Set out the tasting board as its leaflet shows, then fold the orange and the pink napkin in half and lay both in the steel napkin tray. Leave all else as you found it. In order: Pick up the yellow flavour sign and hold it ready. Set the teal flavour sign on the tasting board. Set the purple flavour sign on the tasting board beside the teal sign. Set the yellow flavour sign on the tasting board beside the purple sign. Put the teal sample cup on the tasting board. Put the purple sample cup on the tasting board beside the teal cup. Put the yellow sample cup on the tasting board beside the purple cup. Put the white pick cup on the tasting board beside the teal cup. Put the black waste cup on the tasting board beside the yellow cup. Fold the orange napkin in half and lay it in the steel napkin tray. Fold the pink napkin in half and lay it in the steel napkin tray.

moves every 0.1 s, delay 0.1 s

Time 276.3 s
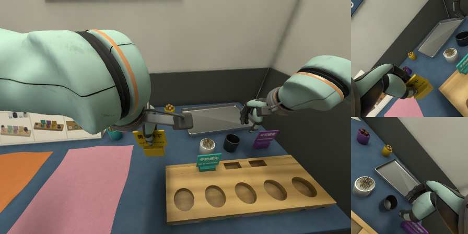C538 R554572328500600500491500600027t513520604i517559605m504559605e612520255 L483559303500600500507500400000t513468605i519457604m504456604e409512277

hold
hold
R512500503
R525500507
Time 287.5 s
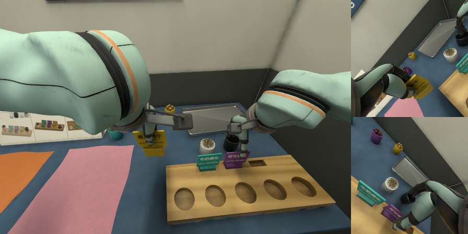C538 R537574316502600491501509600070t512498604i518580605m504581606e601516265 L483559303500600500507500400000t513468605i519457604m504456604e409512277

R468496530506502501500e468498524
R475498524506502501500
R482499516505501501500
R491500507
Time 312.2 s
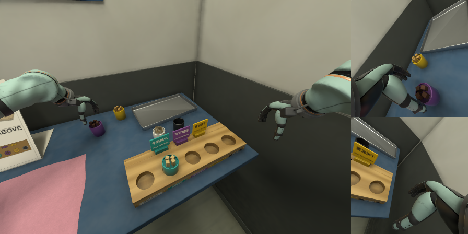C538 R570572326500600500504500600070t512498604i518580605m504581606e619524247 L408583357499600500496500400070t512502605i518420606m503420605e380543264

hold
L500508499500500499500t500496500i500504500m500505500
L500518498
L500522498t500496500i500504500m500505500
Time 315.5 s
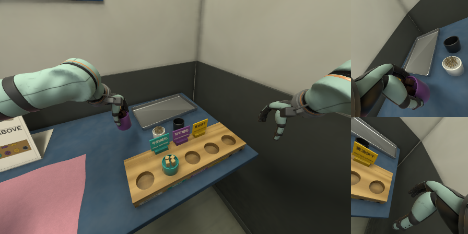C538 R570572326500600500504500600070t512498604i518580605m504581606e619524247 L454571340500600500496500400045t513493605i517436605m503436605e391535274

L546486481
L546487481
L546489481
L546492481
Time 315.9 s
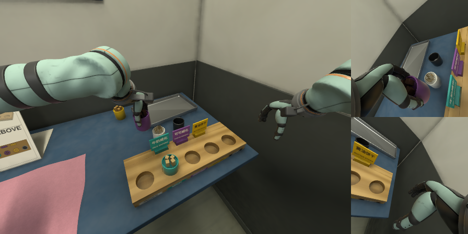C538 R570572326500600500504500600070t512498604i518580605m504581606e619524247 L475566332500600500496500400045t513493605i517436605m503436605e403528282

L547495481
L547499481
L546504481
L543512482
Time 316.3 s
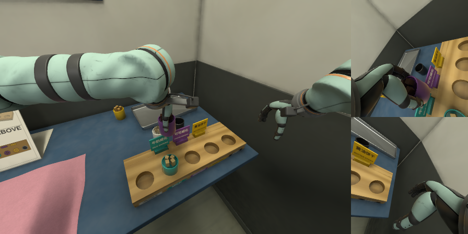C538 R570572326500600500504500600070t512498604i518580605m504581606e619524247 L499567323500600500496500400045t513493605i517436605m503436605e421523288

L539520484
L529529487
R499498499 L519534491
L510530494
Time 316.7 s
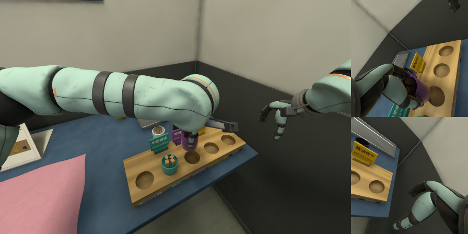C538 R570572326500600500504500600070t512498604i518580605m504581606e619524247 L510579319500600500496500400045t513493605i517436605m503436605e434527292

L503521497
L500510498
L499502499
hold
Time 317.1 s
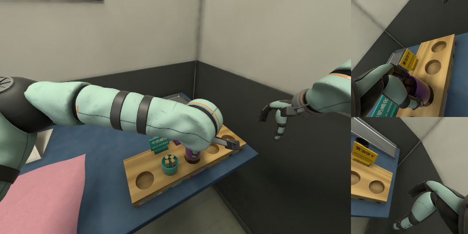C538 R570572326500600500504500600070t512498604i518580605m504581606e619524247 L511586319500600500496500400045t513493605i517436605m503436605e436530293

L499498499
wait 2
L498498499
L497498499
hold
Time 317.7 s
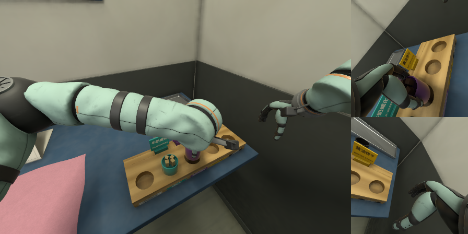C538 R570572326500600500504500600070t512498604i518580605m504581606e619524247 L511586319500600500496500400045t513493605i517436605m503436605e435530293

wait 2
L499499498
L500501498499500501500
L500503498498500501500
L500504499
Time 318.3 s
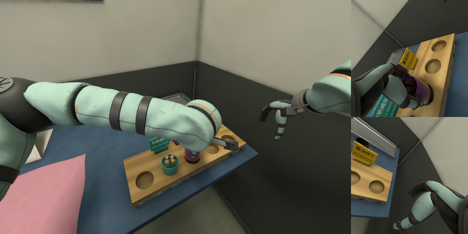C538 R570572326500600500504500600070t512498604i518580605m504581606e619524247 L511587318499600498496498400045t513493605i517436605m503436605e436531293

L499504499
L498503499
L499503499
L499504499
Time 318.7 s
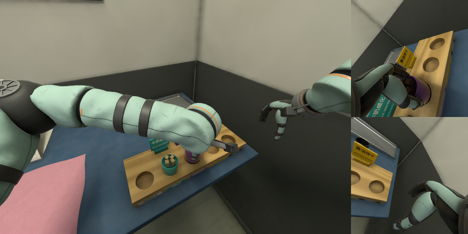C538 R570572326500600500504500600070t512498604i518580605m504581606e619524247 L511589318499600498496498400045t513493605i517436605m503436605e436532294

L499504499
L499504499
L499504499
L499504499
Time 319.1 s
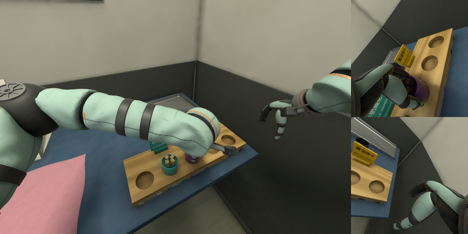C538 R570572326500600500504500600070t512498604i518580605m504581606e619524247 L511591318499600498496498400045t513493605i517436605m503436605e436534294

L499503499
L499501499
hold
hold
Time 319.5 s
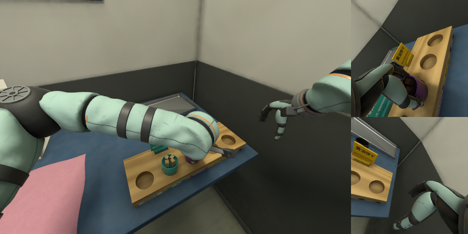C538 R570572326500600500504500600070t512498604i518580605m504581606e619524247 L511593318499600498496498400045t513493605i517436605m503436605e436535295

Lt500485499i500509499m500505499
Lt500501500i500501500m500501500
Li500499500m500499500
Lt500501500i500498500m500498500
Lt500501500i500498500m500497500
Lt500502500i500497500m500497500
Lt500506500i500490500m500490500
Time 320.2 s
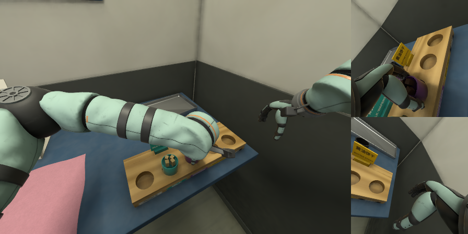C538 R570572326500600500504500600070t512498604i518580605m504581606e619524247 L511593318499600498496498400051t512497605i518433605m503433605e436535295

Lt500508500i500487500m500487500
Lt500504500m501489500
hold
Li500498500
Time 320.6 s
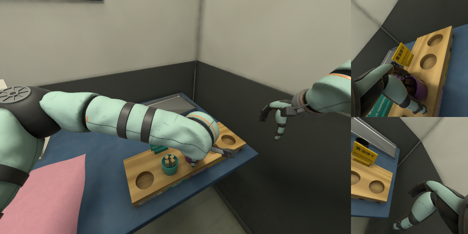C538 R570572326500600500504500600070t512498604i518580605m504581606e619524247 L511593318499600498496498400070t512502605i518420605m504420605e436535295

hold
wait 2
L499491499
L499478499
L497466501
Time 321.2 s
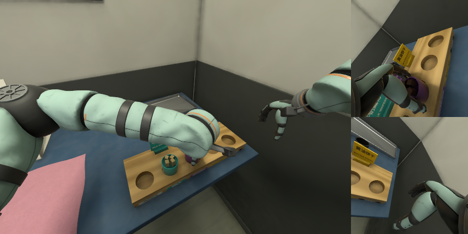C538 R570572326500600500504500600070t512498604i518580605m504581606e619524247 L511589318499600498496498400070t512502605i518419605m504419605e436532294

L492457504500499500500
L482459511500498500500
L470467521500498500500
L462477528500497500500
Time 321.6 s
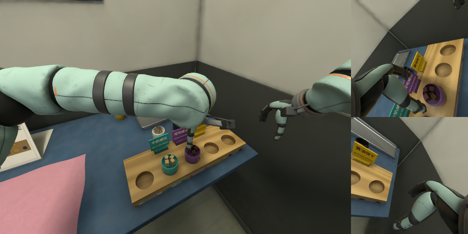C538 R570572326500600500504500600070t512498604i518580605m504581606e619524247 L501571326500600498498498400070t512502605i518419605m504419605e428525290

L459485531501496500500
L458491532501496501500
L458495531501496501500
L458498531501496500500
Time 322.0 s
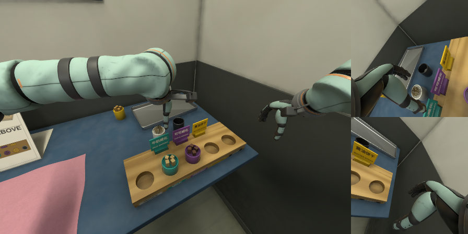C538 R570572326500600500504500600070t512498604i518580605m504581606e619524247 L483568340499600499505499400070t512502605i518419605m504419605e416527288

L457500532501497500500
L457501532500497500500
L457503531501496500500
L458504531501496500500
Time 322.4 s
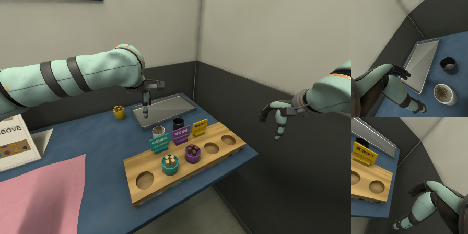C538 R570572326500600500504500600070t512498604i518580605m504581606e619524247 L466570353500600499509499400070t512502605i518419605m504419605e407532286

L458505531501496500500
L459507531501496500500
L459508531501496500500
L459508531501496500500
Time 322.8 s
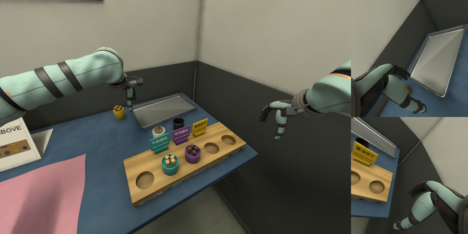C538 R570572326500600500504500600070t512498604i518580605m504581606e619524247 L445573369500600499516499401070t512502605i518419605m504419605e404538286

L459509531502497500500
L460511530502497500500
L462512528501496500500
L469512523501497501500
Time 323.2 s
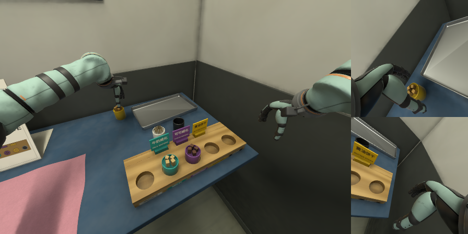C538 R570572326500600500504500600070t512498604i518580605m504581606e619524247 L429578381501600499520499402070t512502605i518419605m504419605e408543288

L479512516502498501500
L489508509
L497502502
L500499499
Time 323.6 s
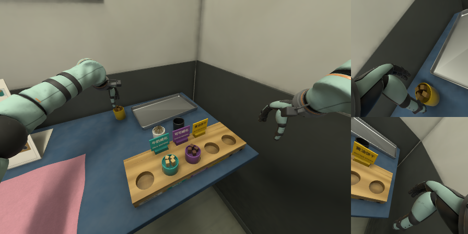C538 R570572326500600500504500600070t512498604i518580605m504581606e619524247 L422582386500600500522500402070t512502605i518419605m504419605e411546290

hold
hold
L502508498t500496500i500505500m500505500
L502518499
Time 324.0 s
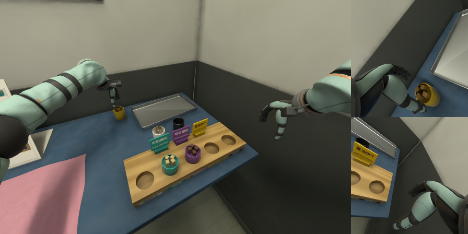C538 R570572326500600500504500600070t512498604i518580605m504581606e619524247 L423584386500600500522500402068t512501605i518420605m504420605e411547291

L501522499t500496500i500505500m500505500
L501522498499500499500t500496500i500505500m500505500
L500520498t500496500i500505500m500505500
L500515498t500496500i500505500m500505500
